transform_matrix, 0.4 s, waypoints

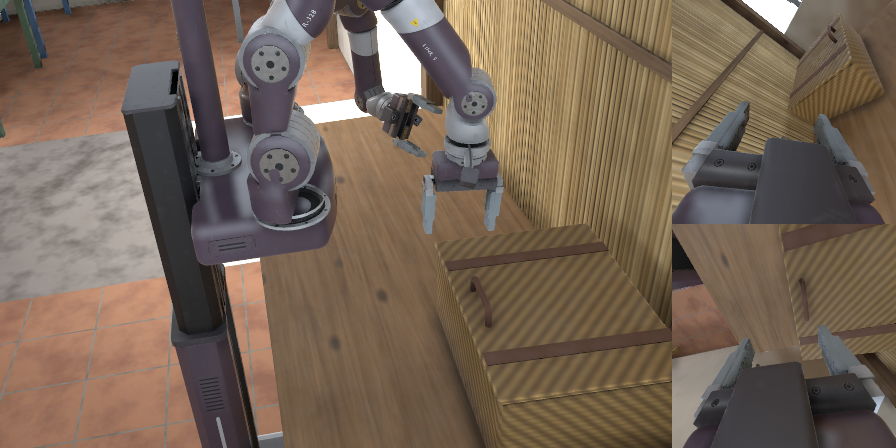R 328 -252 374, -7 1 -100, 100 -7 -7, 92. L 398 208 315, 40 -92 -6, -37 -10 -92, 94. Base. Camera 29 -1181 1011, 9 83 -54, 99 -15 -8
right matrix: 0.072 0.995 -0.067 0.328 0.997 -0.071 0.009 -0.252 0.005 -0.068 -0.998 0.374; gripper: 0.092
left matrix: -0.838 -0.374 0.399 0.398 -0.390 -0.103 -0.915 0.208 0.383 -0.922 -0.060 0.315; gripper: 0.094
base: 0.000 0.000 0.000

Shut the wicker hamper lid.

done
